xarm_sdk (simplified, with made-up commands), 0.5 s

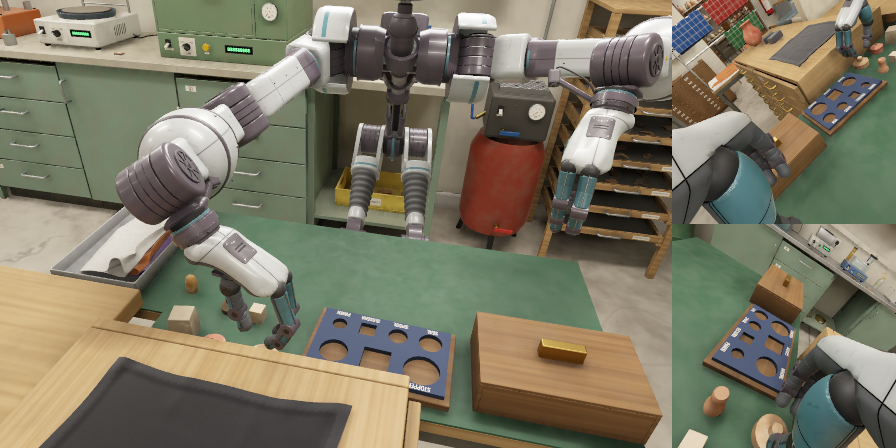R 1002 -154 72, 0 0 -100, 23 97 0, 32, tips 22 32 153, 30 84 154, 6 84 154. L 771 305 188, 0 1 -100, -94 33 0, 49, tips 21 -23 153, 30 -93 155, 6 -93 155. Camera 1501 22 576, -84 -11 -53, -15 99 3
right.set_servo_cartesian([1001.9, -154.0, 71.8, 179.8, -0.3, 167.0])
right.set_gripper_position(227)
right.move_thumb(21.5, 31.9, 152.9)
right.move_index(29.6, 84.1, 154.5)
right.move_middle(5.8, 83.9, 154.3)
left.set_servo_cartesian([771.4, 305.0, 187.7, 179.9, 0.6, -109.4])
left.set_gripper_position(352)
left.move_thumb(20.9, -23.3, 153.2)
left.move_index(30.0, -93.1, 154.7)
left.move_middle(5.8, -93.0, 154.6)

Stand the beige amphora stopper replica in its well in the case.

right.set_servo_cartesian([1003.9, -152.5, 70.9, 180.0, -0.2, 170.5])
right.set_gripper_position(231)
right.move_thumb(21.7, 31.7, 152.9)
right.move_index(29.6, 83.9, 154.4)
right.move_middle(5.9, 84.0, 154.2)
left.set_servo_cartesian([771.3, 305.0, 187.7, 180.0, 0.6, -109.4])
left.set_gripper_position(354)
left.move_thumb(21.1, -23.0, 153.3)
left.move_middle(5.8, -93.1, 154.5)
